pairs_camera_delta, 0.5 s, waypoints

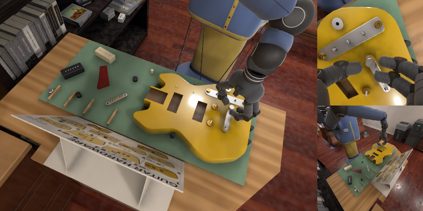R 255 10 758, -7 52 85, 60 70 -38, 25, tips 0 -26 159, 15 25 160, -15 18 158. Base. Camera 716, 8 -52 -85

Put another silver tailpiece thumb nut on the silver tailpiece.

position x=-179 y=-38 z=-14 rotation rx=+0.7 ry=+13.0 rz=+17.4 grip=-1 thumb thumb_x=+0 thumb_y=+2 thumb_z=+0 index index_x=+0 index_y=-2 index_z=+0 middle middle_x=+0 middle_y=+4 middle_z=+1
